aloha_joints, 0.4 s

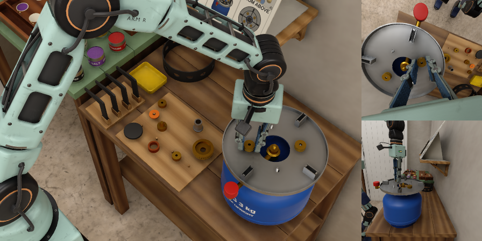R joints -1 36 -27 98 20 51 108, 512 -166 243, 0 0 -100, -61 79 0, 24. Torso joints 390. Camera -5 -518 1214, 38 43 -82, 73 -68 -2
[-0.019, 0.623, -0.473, 1.718, 0.355, 0.887, 1.884, 0.17, 0.390]

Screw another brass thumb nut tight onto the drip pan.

[-0.142, 0.673, -0.647, 1.715, 0.489, 0.925, 2.521, 0.25, 0.390]
